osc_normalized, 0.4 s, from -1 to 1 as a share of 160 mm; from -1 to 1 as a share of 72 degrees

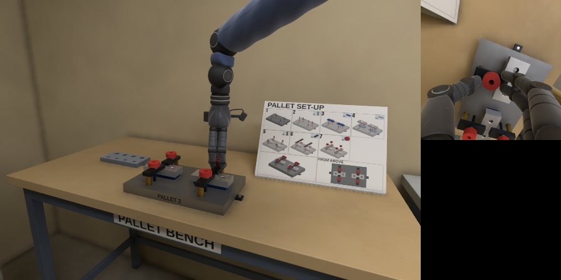R 608 -491 962, 0 0 -100, -100 1 0, 39, tips 0 -32 176, 15 31 179, -15 30 178. Base. Camera -187 -543 1239, 96 10 -26, 10 -99 1

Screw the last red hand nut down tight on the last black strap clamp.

[-0.003, 0.011, -0.002, 0.004, -0.002, 0.574, 0.48, 0.000, 0.000, 0.000, 0.000, 0.000, 0.000, 0.000, 0.000, 0.000, 0.000, 0.000, 0.000]
